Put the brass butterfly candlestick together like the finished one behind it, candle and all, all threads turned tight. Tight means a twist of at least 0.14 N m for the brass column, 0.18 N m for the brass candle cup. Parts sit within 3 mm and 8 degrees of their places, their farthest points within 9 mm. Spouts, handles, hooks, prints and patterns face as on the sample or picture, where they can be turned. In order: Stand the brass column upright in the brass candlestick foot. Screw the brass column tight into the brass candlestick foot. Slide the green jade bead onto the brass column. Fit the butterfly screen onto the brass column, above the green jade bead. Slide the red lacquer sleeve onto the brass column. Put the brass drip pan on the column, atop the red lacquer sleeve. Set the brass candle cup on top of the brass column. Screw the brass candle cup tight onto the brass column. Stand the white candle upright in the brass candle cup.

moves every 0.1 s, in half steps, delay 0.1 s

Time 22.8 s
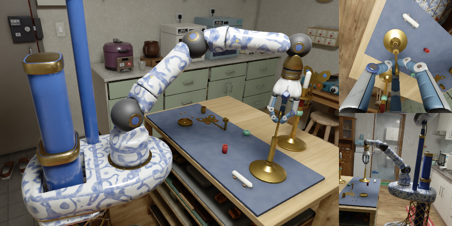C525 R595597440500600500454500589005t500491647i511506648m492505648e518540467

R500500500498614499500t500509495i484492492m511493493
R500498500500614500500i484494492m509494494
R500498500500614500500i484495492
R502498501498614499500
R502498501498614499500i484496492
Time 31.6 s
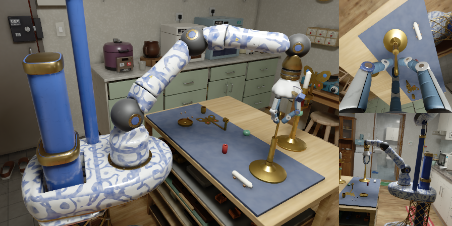C525 R595597441501600500412501548013t500486646i513507646m487508647e517538465

Rm504497500
R498500499500508500500t500504501i500501500m505497500
R498500499500544500500i501500500
R500500500500584500500t500500499i499499499m501499499
R500500500497604501500t500503497i494496497m505497496
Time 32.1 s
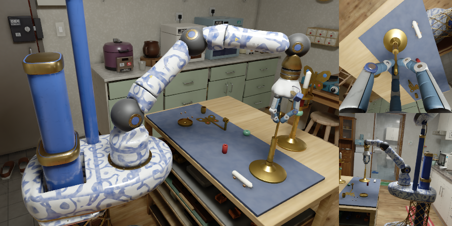C525 R595597441501600500419501558006t500490648i511507647m492505647e517538466

R498502499497610501500t500507495i490494495m509494494
R500500500498610499500t500509495i489494494m510493493
R498498499500610500500i489496495
R498498499500610500500
R497498501500610500500
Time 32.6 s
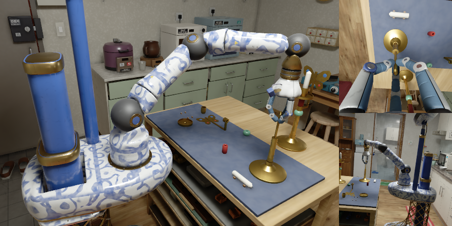C525 R595597441500600500501500600003t500490646i510504646m494505646e519543471

R497498501498610499500m508493494
R499498502498608499500
R499498502500610500500
R499498502500608500500
R499498502500608500500
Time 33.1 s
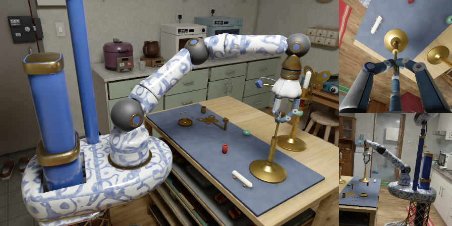C525 R595597441500600499584500554003t500490646i509504646m493504646e521548474

R499498502500610500500i490497495m508492494e510526511
R499498502500610500500
R499498502498610499500
R499498502498610499500e500506504
R499498502500610500500
